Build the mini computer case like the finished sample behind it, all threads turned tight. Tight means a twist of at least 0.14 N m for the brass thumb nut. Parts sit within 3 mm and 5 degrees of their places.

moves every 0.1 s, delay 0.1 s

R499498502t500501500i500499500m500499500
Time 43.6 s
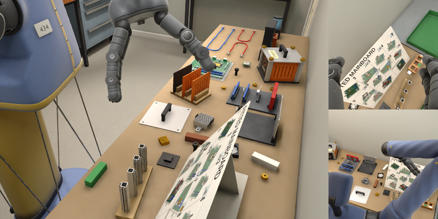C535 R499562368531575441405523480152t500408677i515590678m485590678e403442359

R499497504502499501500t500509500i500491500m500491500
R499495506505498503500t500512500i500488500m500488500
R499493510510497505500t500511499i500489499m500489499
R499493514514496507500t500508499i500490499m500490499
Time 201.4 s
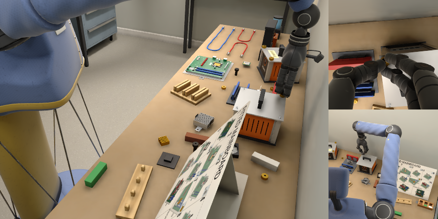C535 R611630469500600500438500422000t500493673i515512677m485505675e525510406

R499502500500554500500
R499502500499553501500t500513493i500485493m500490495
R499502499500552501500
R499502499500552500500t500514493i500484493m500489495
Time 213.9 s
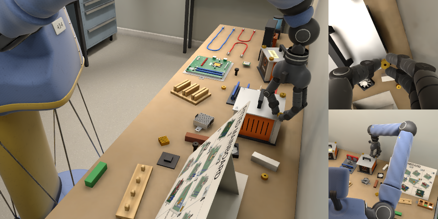C535 R596631437501600500557499418008t500484676i515514677m485515677e510492386

R500499501501553500500
R500499501500553500500
R500499501500553501500e506520493
R500499501500553500500
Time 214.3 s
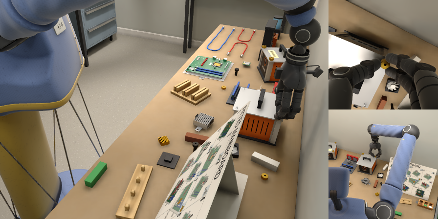C535 R597631438501600500484500401008t500484676i515514677m485515677e512501379

R499499501500553500500
R499499500500553500500
R499499500500552500500e504518494
R498499500500551500500
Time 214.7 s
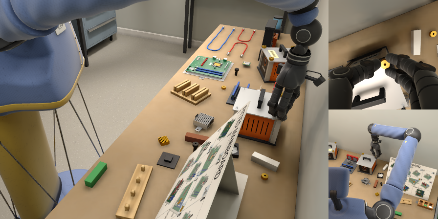C535 R597631437501600500419501441008t500484676i515514677m485514677e513508375

R498499501500551500500
R498499500500550500500e504517495
R498499500501550501500
R498499501501551500500
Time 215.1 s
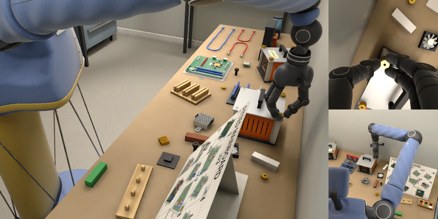C535 R597631436501600500401501511008t500484676i515513677m485514677e514514372

R497499501500551500500e503516496
R497499501500550500500
R497499501500550501500i500496499
R497499501500550501500e503514498
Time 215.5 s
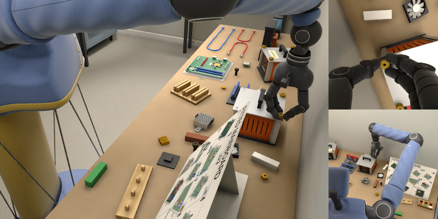C535 R597631436501600500435501576008t500483676i515513677m485514677e514520369

R497499502500550500500
R497499502500551500500
R497499502500551500500e502514498
R497499502500550500500
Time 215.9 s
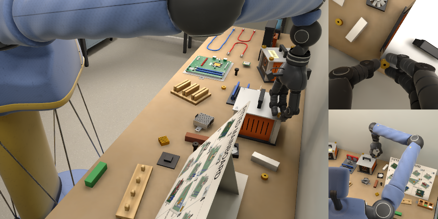C535 R597631436501600500503500600008t500483676i515513677m485514677e514525367

R497499502500549500500
R498499503501548500500e502510499
R498499503501548500500
R498499503500547500500e502503502
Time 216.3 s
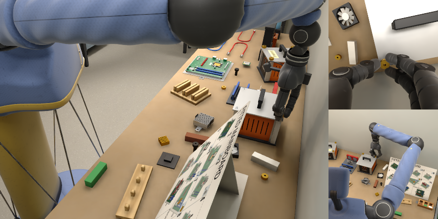C535 R596631436501600500569499573008t500483676i515513677m485514677e514529366

R498500503500545500500
R499499503500545500500e502498504
R499499502500545500500e501497503
R499499503500545500500e502501503
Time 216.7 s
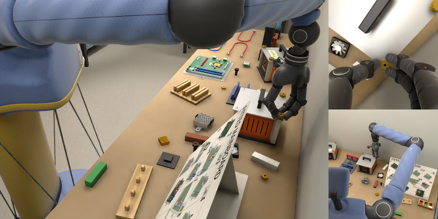C535 R596631437501600500599499514008t500484676i515513677m485514677e515529366

R499499502501537500500
R499499502500520500500
hold
R499499501500500500500
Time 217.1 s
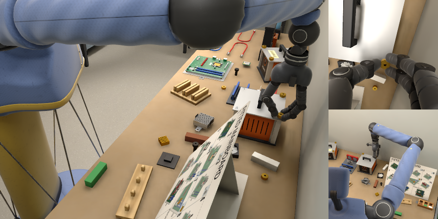C535 R596631437500600500596499472008t500484676i515514677m485515677e515530366

hold
Rt500505498i500497499m500496499
R499498501500501500500t500501500i500499500m500499500e501496503
R499497501500493500500t500499500i500501500m500501500e500490504
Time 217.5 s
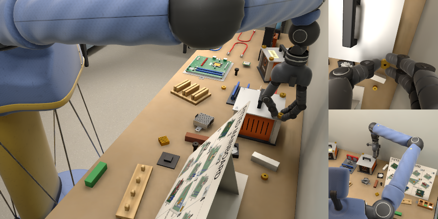C535 R596631437500600500596500472008t500484676i515514677m485515677e515530366

R499498500500473500500t500497500i500503500m500503500
R499498500500457500500t500497500i500504500m500504500
R499498500500451500500e500491504
R499498500500451500500
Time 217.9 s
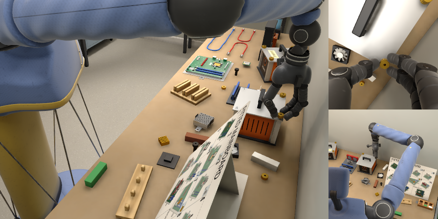C535 R596631437500600500599500515015t500481676i515517678m485518677e514526367

R500498500500450499500t500498500i500502500
R500498500500450499500i500502500m500501500e500490505
R500498501499449500500
R500497502499449500500
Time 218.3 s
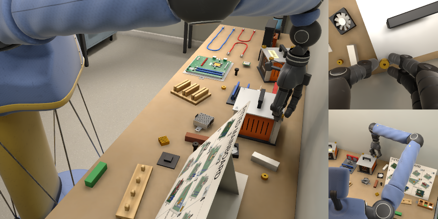C535 R596631436500600500563500578019t500479677i515519678m485520678e514521368

R500499501500449500500e500490506
R500499500500449500500
R500498501500449499500
R499498502500449499500e500489507
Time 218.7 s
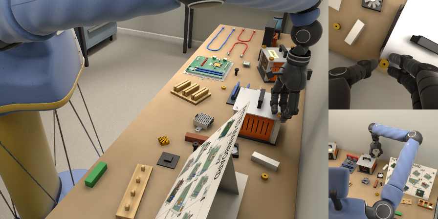C535 R597631436500600500493500600019t500478677i515520678m485520678e513515371

R499498502500450500500
R500497502499450500500
R500499502500449500500e501488511
R500498502500449499500
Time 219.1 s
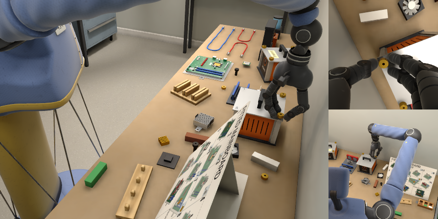C535 R597631437500600500427500569019t500478677i515520678m485520678e513509374

R499498502500449499500
R498498502500449500500e500486513
R499498502499448500500
R499498503499447499500
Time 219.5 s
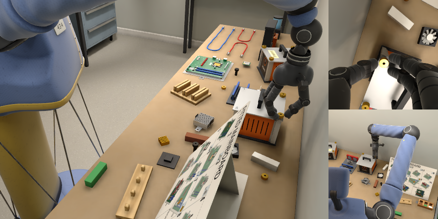C535 R597631437500600500400500500019t500478677i515520678m485520678e512502378

R498498502500447499500e499486513
R498498501500447500500
R498498501500448500500
R498498502500449500500
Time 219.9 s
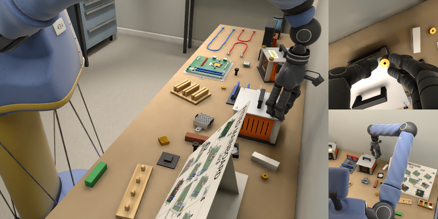C535 R597631437500600500429500430019t500478677i515520678m485520678e511494384

R498498501500450500500e500486517
R498498501500451499500e500490512
R498498501500451499500e501498505
R498500500500452500500e502504500
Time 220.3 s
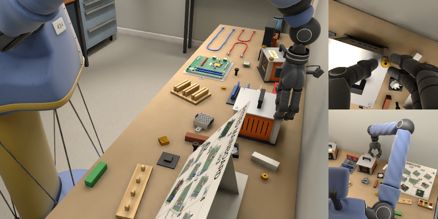C535 R596631438501600500494500400019t500478677i515520678m485520678e510488390

R498499499500452500500e503505499
R498498500500452500500e502504499
R498498501499455500500e502504500
R499498501499473500500
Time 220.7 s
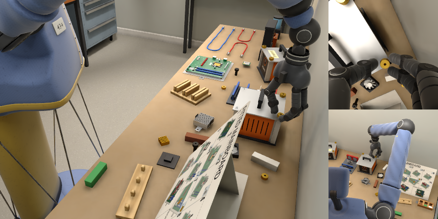C535 R596631437500600500560500420019t500478677i515520678m485520678e510488390

R499498501500491500500
hold
hold
R499498500500500500500t500505500i500496500m500496500e503507497
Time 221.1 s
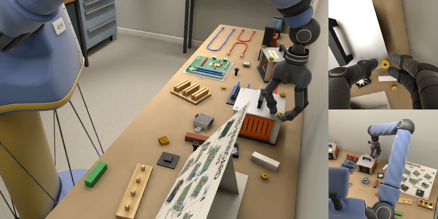C535 R596631437500600500572500431019t500478677i515520678m485520678e510488390

R499498500500499500500e503509494
R498499500500500500500t500505500i500496500
R498499501500502500500t500501500i500501500m500501500
R499499501500507500500t500504498i500498499m500499499
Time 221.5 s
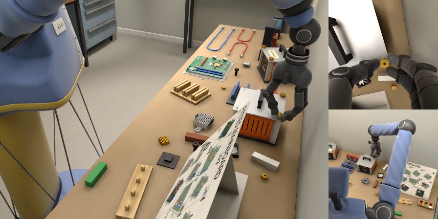C535 R596631437500600500572500431012t500482677i515517678m485516678e510489388

R499499501499514500500t500507497i500495498m500495499
R499499501500530500500t500511495i500492497m500493497
R500498501500545500500t500506498i500496499m500497499
R500498501500551500500t500507497i500494498m500496498
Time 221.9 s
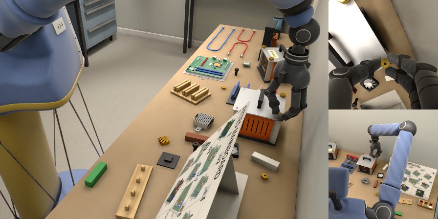C535 R596631437500600500546500411008t500484676i515516677m485514677e510492386

R500499501500552500500t500509497i500493498m500496499
R500498501500553500500t500510496m500495499
R500498500500552500500e505519492
R500499500500552500500
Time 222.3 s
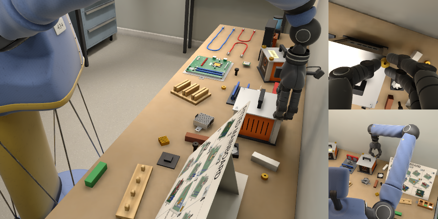C535 R597631437500600500471500404008t500484676i515515677m485513677e512500379

R499499500500551500500t500511496i500493497
R499499500500552500500
R499499499500552500500e505517495
R499499499500551501500
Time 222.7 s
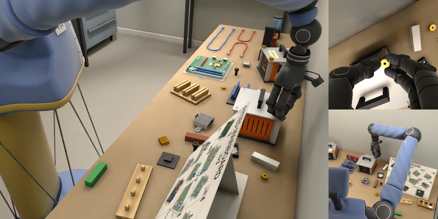C535 R597631437501600501413501450008t500484676i515515677m485513677e512507375

R498499500500552501500
R498499500500552500500
R498499499500551500500e504516496
R497499500500550501500
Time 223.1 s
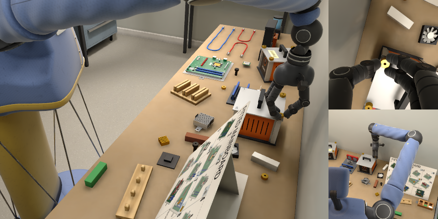C535 R597631437501600500403501524008t500484676i515515677m485513677e513514371

R497499500500549501500
R497499500500549501500e504515498
R497499501500549500500
R497499501500549500500
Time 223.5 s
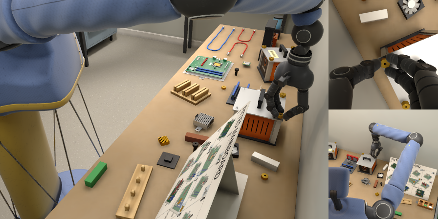C535 R597631436501600500444500583007t500485676i515515677m485514677e514519369

R496499501500550501500e503514498
R497499502500550501500e503512500
R497499502500549500500t500509496i500494498m500494497
R497499502500550500500
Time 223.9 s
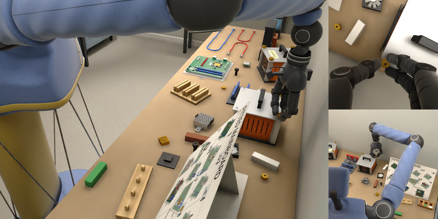C535 R597631436501600500513500599007t500485676i515515677m485514677e514523367

R497499502500549500500e503513499
R498500502500549500500
R498499503500548500500
R498499503500546500500e502506501
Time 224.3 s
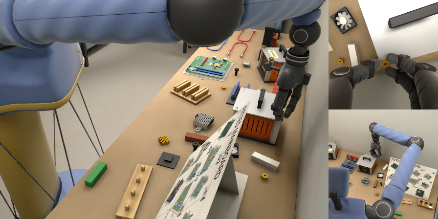C535 R596631436501600500576500566007t500485676i515515677m485514677e514528366

R499499502500545500500e501500502
R499499502501544500500
R499499502501544500500e501505500
R499499502500542500500t500508497i500494498m500494498e501496503
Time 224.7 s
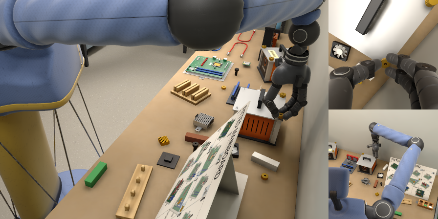C535 R596631437500600500600500505007t500485676i515515677m485514676e515530366

R499499502500529500500t500503499i500498499m500498499e501490505
R499499501500510500500t500499500i500501500m500501500
R500498500500485500500t500498500i500502500m500502500e500492504
R500499499500464500500t500497500i500503500m500503500
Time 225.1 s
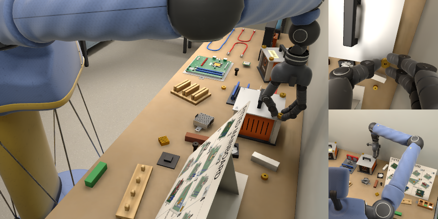C535 R596631437500600500597500475009t500484676i515516677m485515677e515527367

R500498500500453499500m500503500
R499498500500450499500i500502500m500501500e500490504
R499498500499450500500
R500498501499450500500
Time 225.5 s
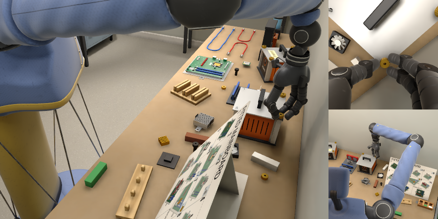C535 R596631436500600500591500541015t500481676i515519677m485518677e514522367

R500498502500449500500t500498500m500501500e500490506
R500498500500449500500m500502501
R500498501500450500500t500498500
R500498501500450500500i500501500e500489507
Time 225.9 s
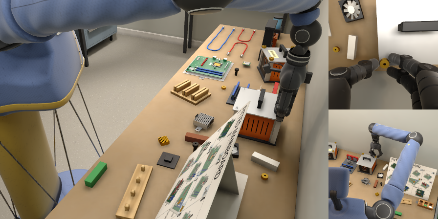C535 R596631436500600500539500592017t500480676i515519677m485518677e513517370

R500498502500449499500
R499498502500449499500t500499500m500501500e500487509
R500498501500450500500i500501501m500501501
R500498501499450500500
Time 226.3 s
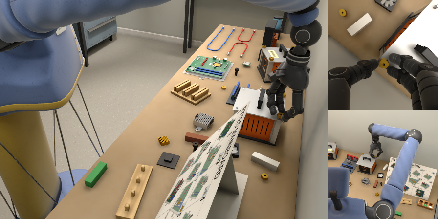C535 R597631436500600500466500594019t500479676i515520677m485519677e513511373

R500498502500449499500e501487511
R499499502500448499500
R499498502500447500500
R499498502499447500500e501487514
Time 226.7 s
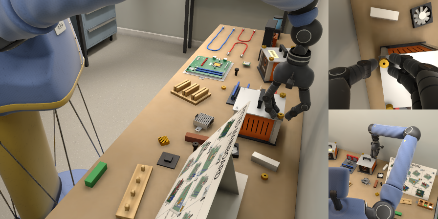C535 R597631437500600500411500546020t500478676i515521678m485520678e512504377

R499498503500447499500
R498498502500448499500e499485513
R498499501500447500500
R499497502499447500500
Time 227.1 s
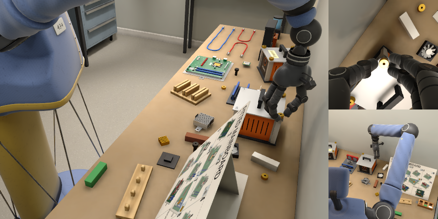C535 R597631437500600500405500470020t500478676i515521678m485520678e511497382

R498498501499448499500e499485517
R498498502500448499500
R498498501500450500500
R498498501500451500500e502497507
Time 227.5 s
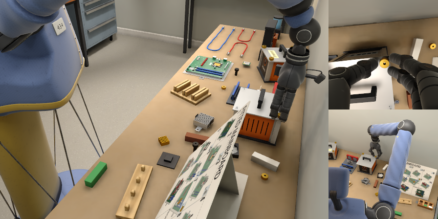C535 R597631437501600500453500412020t500478676i515521678m485520678e510490389

R498499501500451500500e502503500
R498499500500452500500e502505498
R498499500500452500500e502505499
R498498500499451500500e502504499
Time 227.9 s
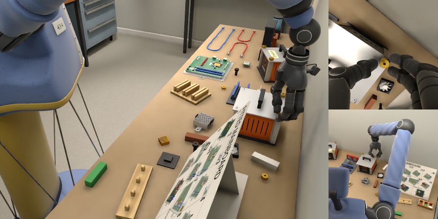C535 R596631437500600500522500402020t500478676i515521678m485520678e510488390

R498498500499452500500e502504499
R498498501500466500500
R499499501500485500500
R499498501
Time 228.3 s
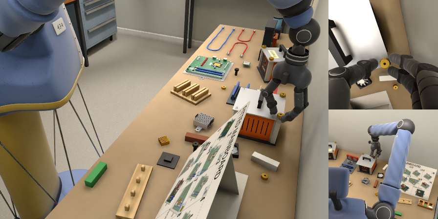C535 R596631437500600500571500430020t500478676i515521678m485520678e509488390

hold
R499498501500500500500t500501501i500498500m500498500
R499498501500499500500t500504501i500494500m500494500e503508496
Rt500505500e503510493
Rt500501499i500499499m500499499
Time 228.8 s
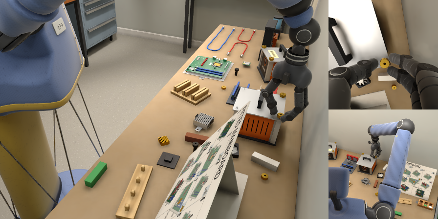C535 R596631437500600500572500431017t500479677i515519678m485518678e509488390

Rt500505498i500496498m500497498
R498499502500505500500t500508497i500494498m500494498
R499498502500511500500t500507498i500495499m500496499
R499498501500525500500m500496499
